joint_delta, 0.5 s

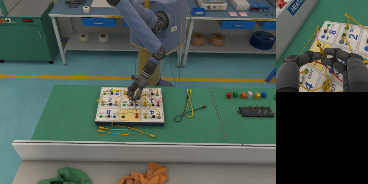R joints -4 131 -25 126 -70 -15 -26, 411 -826 144, -5 -65 -76, -88 39 -27, 0, tips 0 -10 158, 15 13 160, -15 7 156. Torso joints 554. Base. Camera 1165 -1551 1194, -50 53 -68, 71 70 2

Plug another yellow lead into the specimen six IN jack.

R435480505497523462515500t500515490i500483492m500497498 B500500500
